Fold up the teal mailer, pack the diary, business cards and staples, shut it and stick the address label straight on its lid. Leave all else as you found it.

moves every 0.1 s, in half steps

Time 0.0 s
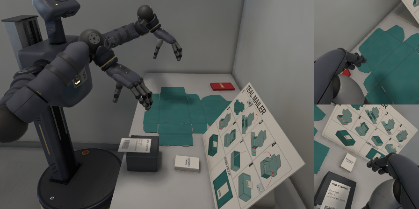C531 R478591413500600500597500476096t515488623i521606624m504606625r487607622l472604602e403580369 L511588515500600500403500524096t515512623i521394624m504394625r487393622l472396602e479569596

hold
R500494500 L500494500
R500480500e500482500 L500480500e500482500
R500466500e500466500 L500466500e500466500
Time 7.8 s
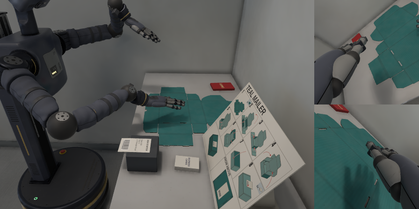C531 R507647480533594510590466526028t555604575i526640601m505654602r482645597l460621588e420607404 L476580544500600500400500505028t556396574i526359601m504346602r482355597l461379588e436576612

L503500496500504500500
L508504489497508499500e505516493
L514508482495516498500e510528488
L520512477494522496500e508538485
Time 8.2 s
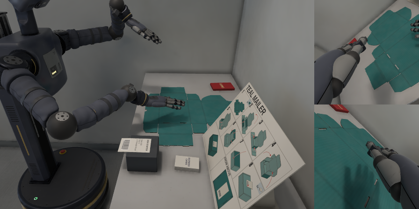C531 R507647480533594509590466526028t555604575i526640601m505654602r482645597l460621588e420607404 L477581542500600498401501512028t556396574i526359601m504346602r482355597l461379588e437579610

L526514472493526495500e510552480
L534518470490530494500e511566472
L540524472488532490500e507576470
L547530477487532486500e500584469
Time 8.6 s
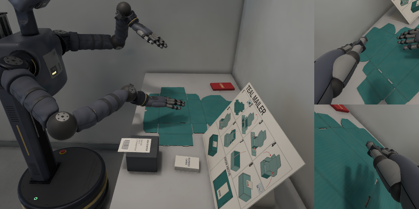C531 R507647480533594510590466526028t555604575i526640601m505654602r482645597l460621588e420607404 L486586535505599489407509536028t556396574i526359601m504346602r482355597l461379588e439593605

L551538486486530485500e492594466
L555550500486524485500e483602461
L559562511488518484500e474604461
L561576524491514482500e464602462
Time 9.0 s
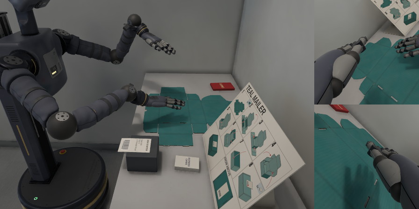C531 R507647480533594509590466526028t555604575i526640601m505654602r482645597l460621588e420607404 L499598535514597478417524550028t556396574i526359601m504346602r482355597l460379588e436614597

L558590536493508481500e456598464
L550600547497502484500e448594465
L541610556500498487500e443584465
L530614561504494489500e442574468
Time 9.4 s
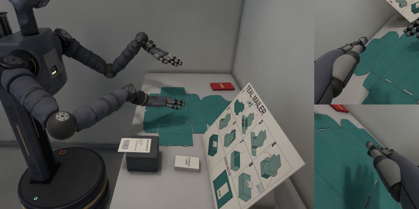C531 R507647480533594509590466526028t555604575i526640601m505654602r482645597l460621588e420607404 L510620546524594476420534550028t556396574i526359601m504346602r482355597l460379588e425634589

L518612560505492493500e444564472
L507604556507492496500e448552476
L501590548508494498500e455538482
L498570537508496498500e464528486
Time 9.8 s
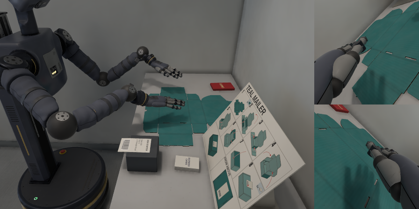C531 R507647480533594509590466526028t555604575i526640601m505654602r482645597l460621588e420607404 L511642558528594481419533548028t556396574i526359601m504346602r482355597l460379588e414646583

L497548526506496499500e478518491
L497524512e488510495
hold
hold
hold
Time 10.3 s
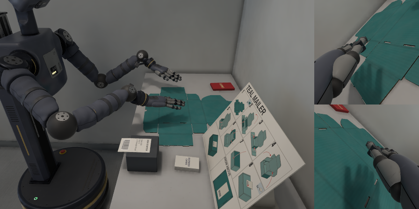C531 R507647480533594509590466526028t555604575i526640601m505654602r482645597l460621588e420607404 L511646560528595483418533547028t556396574i526359601m504346602r482355597l460379588e411648582

hold
hold
L500498500
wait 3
Le499498512
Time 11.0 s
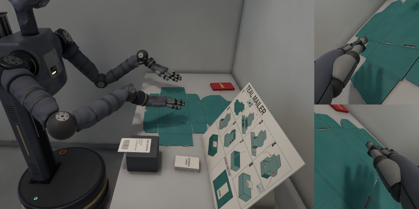C531 R507647480533594509590466526028t555604575i526640601m505654602r482645597l460621588e420607404 L511646560528595483418533547028t556396574i526359601m504346602r482355597l460379588e411648582

Le495494536
Le495488554
Le495484558
Le495482554
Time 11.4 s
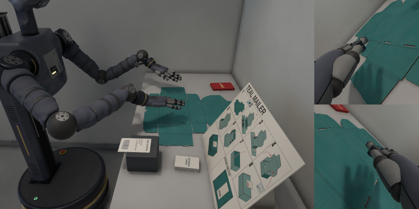C531 R507647480533594509590466526028t555604575i526640601m505654602r482645597l460621588e420607404 L511646561528595484418532547028t556396574i526359601m504346602r482355597l460379588e410646592

hold
hold
hold
hold
R502536499 L502538499
